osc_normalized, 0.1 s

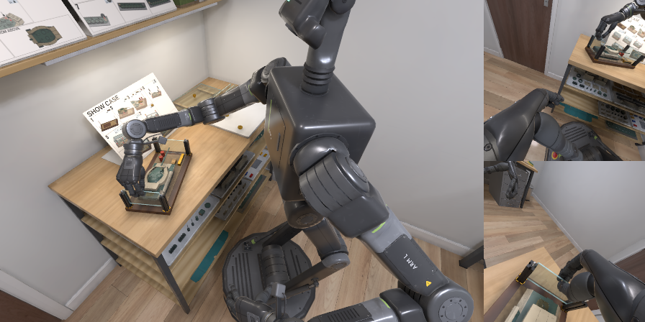R 509 -79 120, 0 11 -99, 19 98 11, 0, tips 15 41 124, 22 53 126, 7 53 125, -10 41 58, -21 38 54. L 153 259 54, -21 -72 -66, -97 9 21, 96, tips 15 12 123, 21 -106 124, 4 -106 125, -13 -107 122, -28 -104 102. Base. Camera 214 495 804, -8 -71 -70, -99 11 1

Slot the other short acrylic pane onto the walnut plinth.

[-0.002, 0.000, -0.008, 0.000, 0.000, 0.000, 1.00, 0.000, 0.000, 0.000, 0.000, 0.000, 0.000, 0.000, 0.000, 0.000, 0.000, 0.000, 0.000, 0.000, 0.000, 0.000, 0.000, 0.000, 0.000, 0.000, 0.000, 0.000, -1.00, 0.000, 0.000, 0.000, 0.000, 0.000, 0.000, 0.000, 0.000, 0.000, 0.000, 0.000, 0.000, 0.000, 0.000, 0.000, 0.000, 0.000, 0.000]
